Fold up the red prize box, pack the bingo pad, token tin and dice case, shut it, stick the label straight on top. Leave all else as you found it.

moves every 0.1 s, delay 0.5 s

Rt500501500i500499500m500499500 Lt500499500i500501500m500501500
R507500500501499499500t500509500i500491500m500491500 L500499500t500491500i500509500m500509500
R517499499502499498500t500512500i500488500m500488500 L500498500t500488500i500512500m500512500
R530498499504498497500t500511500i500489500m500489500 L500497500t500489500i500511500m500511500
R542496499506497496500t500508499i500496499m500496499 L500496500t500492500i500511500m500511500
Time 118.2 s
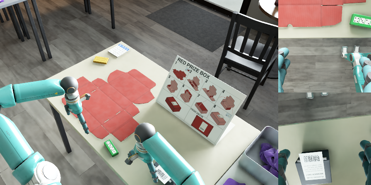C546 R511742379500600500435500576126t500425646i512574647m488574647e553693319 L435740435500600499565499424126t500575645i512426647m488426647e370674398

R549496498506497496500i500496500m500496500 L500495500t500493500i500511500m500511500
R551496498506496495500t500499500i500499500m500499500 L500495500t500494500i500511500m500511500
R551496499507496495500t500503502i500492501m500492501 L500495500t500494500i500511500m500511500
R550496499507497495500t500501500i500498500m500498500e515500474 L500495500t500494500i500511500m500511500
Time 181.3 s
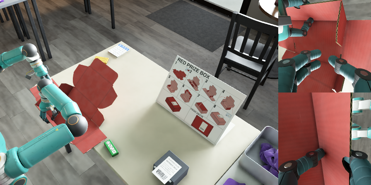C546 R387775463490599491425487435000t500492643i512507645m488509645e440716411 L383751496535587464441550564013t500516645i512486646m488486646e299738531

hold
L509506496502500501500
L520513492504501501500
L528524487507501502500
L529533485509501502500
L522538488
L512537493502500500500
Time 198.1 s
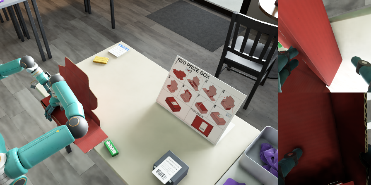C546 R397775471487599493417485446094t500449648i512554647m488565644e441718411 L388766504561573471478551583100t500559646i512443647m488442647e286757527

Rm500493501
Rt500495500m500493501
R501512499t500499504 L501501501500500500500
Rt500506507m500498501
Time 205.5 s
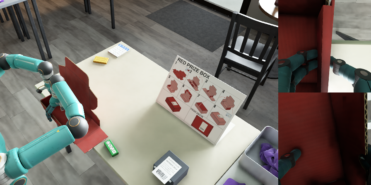C546 R397775471486599492418484445089t500447645i512554647m488552647e441719411 L384773499500600500432500574012t500510642i512481645m488481647e317729528

L500505502t500482490i500512496
L499507503m500524489
L499510503
L499512503
L499513503
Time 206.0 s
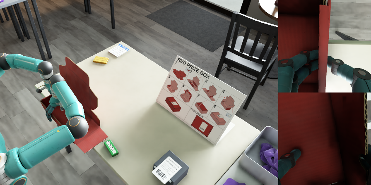C546 R397775471486599492418484445089t500447645i512554647m488552646e441719411 L384773500500600500432500574004t500507642i512486644m488487647e316729528

L499515503t500483491i500514494
hold
R501514497 L499515503
hold
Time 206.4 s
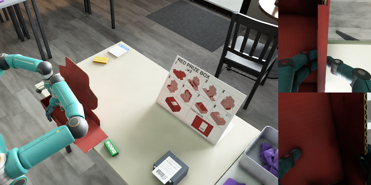C546 R397775471486599492418484445089t500446644i512554647m488552647e441719411 L384773500501600500432501574003t500507641i512486644m488487647e316729528

hold
Rt500501503m500504500 L499513503t500489495i500509497m500517494
Rt500501504m500507500 L499511503t500497499i500502500m500504499
Rt500504504m500508500 L500507503t500501500i500499500m500499500
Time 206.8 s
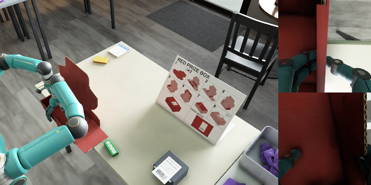C546 R397775471486599492418484445090t500446644i512554647m488552647e441719411 L384774500502600500432501574003t500506641i512486644m488487647e315729528

L500501502t500503500i500498500m500498500
Rt500502502m500501500 L500486502t500504501i500498500m500498500
R500515497t500499501m500494500 L501469502t500506501i500497500m500496499e503477498
L504456503t500509502i500494501m500496499e504463496
R500514497e501512501 L506454504t500509503i500493502m500496499e503459494
Rt500498498m500497500e501510501 L501474508500499500500t500508503i500496502m500498500e496474498
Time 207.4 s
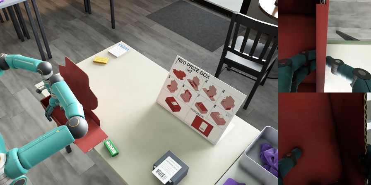C546 R397775471487599493418485445092t500447647i512554647m488559647e441719411 L384774500501600500432500573007t500507641i512483644m488484647e315729528

Rt500498496m500497500 L494498512i500500501
R500514497t500497495m500497500 L494512509t500503501i500504500m500501500
Rt500497496m500496500 L498514503
R500512497t500497500m500496500 L501512500t500501500
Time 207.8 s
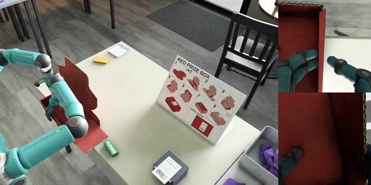C546 R397775471487599493418485445090t500447647i512554647m488555646e441719411 L384759501500600500432500573019t500515643i512478645m488479647e316721527

R501512497t500500504 L500514501t500501500i500501501
R501513498t500508506 L499514502m500498501
Rt500508506
Rt500508506 Li500499503m500496502
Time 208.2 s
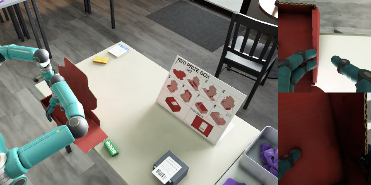C546 R397775471486599492418484446090t500446643i512554647m488553646e441719411 L383757504500600500431500573026t500521645i512477646m488478647e314715527

hold
Li500498503
R500516496 Li500498503m500495502
R499515496 Lm500495503
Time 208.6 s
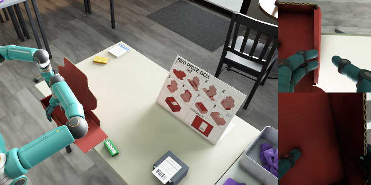C546 R397775471486599492418484445088t500447645i512554647m488550646e441719411 L383758503502600500431501573024t500522645i512480645m488481645e313716528

Rt500497496 L501502502500500500500i500498504
Rt500495494 Lm500494503
R500515497t500496493 L502503501
Rt500492495 Lm500501499
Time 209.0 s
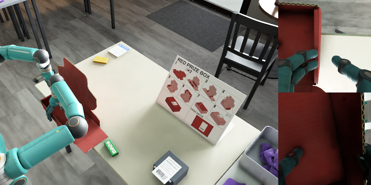C546 R397775471487599493417486445086t500449648i512554647m488550646e441719411 L383758503502600499431502573025t500522645i512480645m488481645e313716528

Rt500493499 L501501501500500500500i500498501m500503498
Rt500501503
Rt500510506 Li500497500
Li500498499
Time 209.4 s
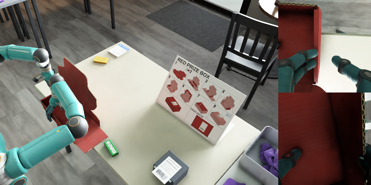C546 R397775471487599492418485445088t500447645i512554647m488550646e441719411 L383757504503600499431503573027t500522645i512479648m488477648e312716528

R500511497t500506504i500498500 Lt500502500i500497499m500499500
R497504494t500511502i500490500 Lt500510500i500491498m500490500
R494493492t500512501i500489500
R493474492t500511500i500489499 L500499500501500502500
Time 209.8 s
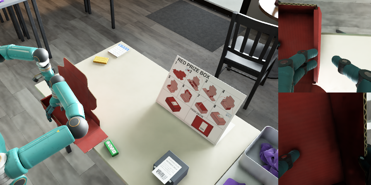C546 R397776471485599491418483446089t500446642i512554647m488550646e441720411 L383757504503600498431503573026t500522645i512479649m488478647e312716528

R495455494t500505500i500489500 L499498500502500503500i500497500
R496453494500503502500t500503500i500488500e498476495 L503494496503501500500m500499500
R496459493501507503500t500503500i500488500e501479490 L509489492503501496500
R500473484503515506500t500511500i500488500e512488473 L517491485504500494500
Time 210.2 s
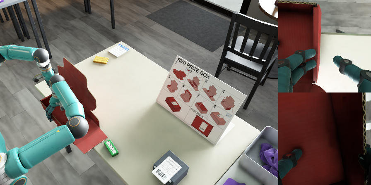C546 R397775470485598491418483446080t500452646i512549647m488550646e441719411 L383757504503600499431503573036t500527645i512473647m488474647e313716528

R505487473506523508500t500512500i500488500 L523497479504500493500
R511496462507528509500t500512500i500488500 L527503476504500493500
R514498454507529510500t500513500i500488500 L527505476504500493500
R515499452507528510500t500513500i500495500e515502416 L524511479503500495500
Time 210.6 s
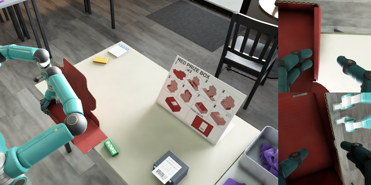C546 R395758468482598490417479449065t500460646i512535647m488550646e440712409 L384755503502600502432500573046t500532645i512469647m488469647e314715527

R515500453507528509500t500506500i500495500e505500412 L521519482
R516501460506527512500t500503500i500499500m500499501e495501417 L517527487
R516504467504525515500t500508496i500492497m500490500e488503424 L514531489
R516510473503522519500t500503500i500498500m500498500e481501434 L509528493
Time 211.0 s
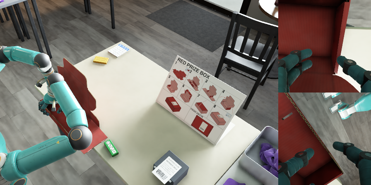C546 R397752455470595507406472478045t500473646i512522647m488550646e448709391 L394754495512599508432502573046t500532645i512469647m488469647e322714524

R516516476502521521500m500491500 L505522497
R514520479502520522500m500488500 L503515499
R512524481501520523500 L502513499
R508529487502517521500m500488500 L501512500
